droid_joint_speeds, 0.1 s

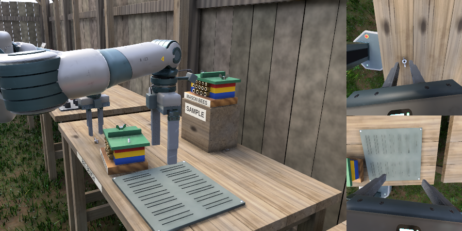R joints 98 71 -91 106 94 -95 35, 538 -469 178, 0 0 -100, 0 -100 0, 128. L joints 79 36 -93 134 -103 89 25, 417 126 43, 0 0 -100, 96 29 0, 36. Torso joints 700. Base. Camera 289 -1192 495, 34 90 -28, 94 -35 2

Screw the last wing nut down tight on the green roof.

[0.00, 0.00, 0.00, 0.00, 0.00, 0.00, 0.00, 0.00, 0.00, 0.00, 0.00, 0.00, 0.00, 0.00, 0.00, 0.72, 0.000, 0.000, 0.000, 0.00]
